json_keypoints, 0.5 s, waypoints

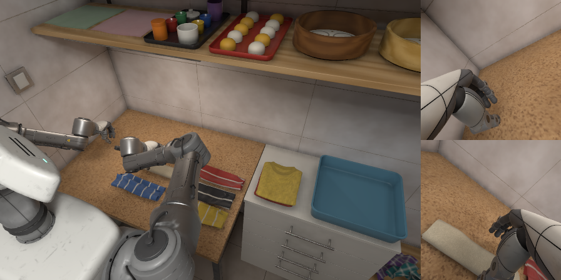R 628 199 879, 3 0 -100, 100 -5 3, 85, tips 10 0 134, 25 102 135, 6 101 136, -11 102 131. L 668 470 906, 9 3 -100, -95 -29 -10, 22, tips 15 -32 134, 26 -70 135, 6 -70 135, -11 -44 71. Base. Camera -40 -410 1806, 66 29 -69, 35 -93 -5
{"right": {"points": [625.0, 199.2, 999.2, 575.5, 201.5, 877.9, 680.6, 195.9, 880.6], "thumb": [10.3, 0.2, 134.1], "index": [24.8, 101.9, 135.1], "middle": [6.5, 101.5, 135.5], "ring": [-11.4, 102.0, 131.2]}, "left": {"points": [657.2, 466.1, 1025.0, 648.3, 463.5, 903.5, 688.4, 475.8, 907.6], "thumb": [15.4, -31.5, 134.3], "index": [25.6, -69.7, 135.2], "middle": [6.5, -70.1, 135.3], "ring": [-10.8, -43.7, 71.0]}, "base": [0.0, 0.0, 0.000]}

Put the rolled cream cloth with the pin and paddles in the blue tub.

{"right": {"points": [624.7, 198.3, 981.0, 575.4, 201.1, 859.6, 680.6, 195.0, 862.5], "thumb": [10.6, -0.1, 134.1], "index": [25.0, 102.6, 135.5], "middle": [6.5, 101.6, 135.5], "ring": [-11.5, 101.8, 131.2]}, "left": {"points": [657.4, 466.6, 1025.4, 648.5, 464.0, 903.9, 688.6, 476.4, 908.1], "thumb": [15.7, -31.6, 134.4], "index": [25.5, -70.2, 135.0], "middle": [7.2, -70.5, 134.9], "ring": [-10.8, -43.6, 71.1]}, "base": [-0.2, -0.1, 0.000]}
